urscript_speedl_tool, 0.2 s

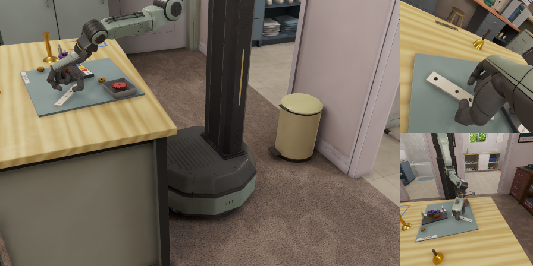R -493 651 1351, -1 100 -7, -99 0 13, 23, tips 22 27 129, 23 85 130, 8 53 90, -13 49 80. Base. Camera 1418, 1 52 85, 100 -2 0

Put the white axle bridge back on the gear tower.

speedl(in_tool([-0.008, 0.002, 0.060, 0.00, 0.00, 0.03]), a=5)
rq_move(204)
set_thumb([0.000, 0.000, 0.000])
set_index([0.000, 0.000, 0.000])
set_middle([0.000, 0.000, 0.000])
set_ring([0.000, 0.000, 0.000])
set_base([0.000, 0.000, 0.00])
